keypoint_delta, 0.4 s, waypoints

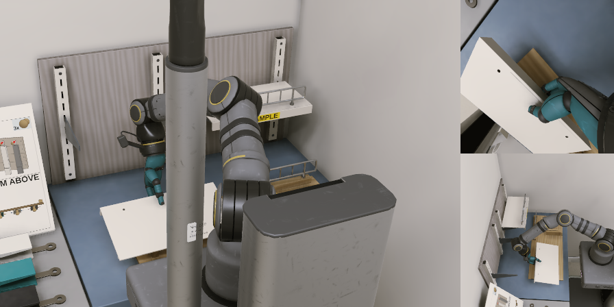R -120 914 1249, 38 40 -84, -16 92 36, 9, tips 13 34 102, 19 61 107, 3 51 106. Base. Camera 1775, 2 53 85, 100 -4 0

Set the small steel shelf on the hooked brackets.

R503476495499511505502495498t505532478i499486498m500497499 B500500500
